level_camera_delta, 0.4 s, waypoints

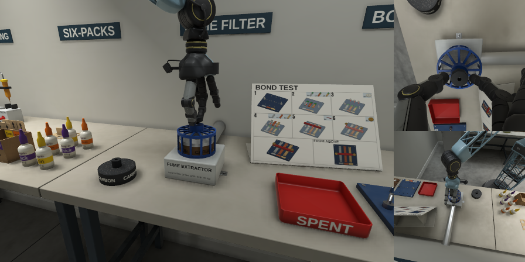R 0 146 609, 1 100 0, 36 0 93, 44, tips 0 -35 176, 30 124 157, 0 32 178, -30 124 157. Camera 334, 0 31 95, 100 0 0

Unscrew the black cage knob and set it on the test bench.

R499500499501584500501t500500500i500499500m500499500r500500500
